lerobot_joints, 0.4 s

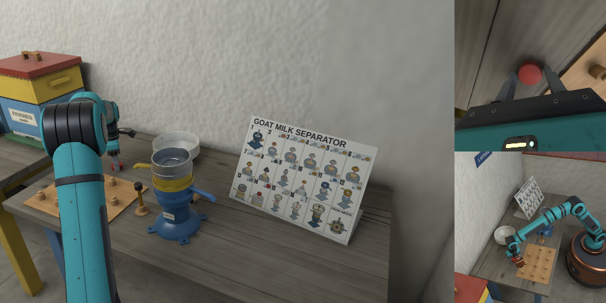R joints -38 31 82 0 67 -95, 744 541 14, 0 0 -100, -72 -69 0, 56. Camera -103 -332 724, 79 35 -50, 41 -91 0
{"j1.pos": -38.4, "j2.pos": 31.1, "j3.pos": 82.1, "j4.pos": -0.1, "j5.pos": 66.5, "j6.pos": -95.5, "grip.pos": 51}

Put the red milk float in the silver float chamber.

{"j1.pos": -38.4, "j2.pos": 31.0, "j3.pos": 81.8, "j4.pos": -0.1, "j5.pos": 67.0, "j6.pos": -95.5, "grip.pos": 31}
